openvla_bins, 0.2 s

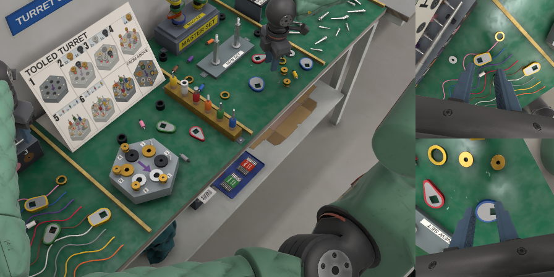R 203 -240 1539, -2 58 82, 38 76 -53, 28. L -459 -6 1179, -2 58 82, 97 19 -12, 29. Base. Camera 1198, 2 -58 -82

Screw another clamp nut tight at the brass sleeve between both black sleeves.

155 118 149 128 103 91 66 128 128 128 128 128 128 68 128 128 128
